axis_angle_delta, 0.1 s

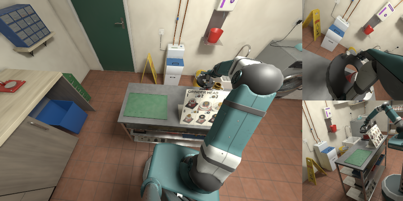R 703 -71 209, -1 0 -100, 99 -14 -1, 96, tips 16 -25 116, 21 117 117, 4 116 121. Base. Camera 9 192 796, 55 15 -82, 27 -96 0

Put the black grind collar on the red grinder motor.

position: 1.6 -5.6 0.5; rotation: 0.01 -0.06 -1.00 4.5; thumb: -0.2 0.5 0.2; index: -0.1 -1.3 0.5; middle: 0.1 -1.1 0.2
base: 0.0 0.0 0.0
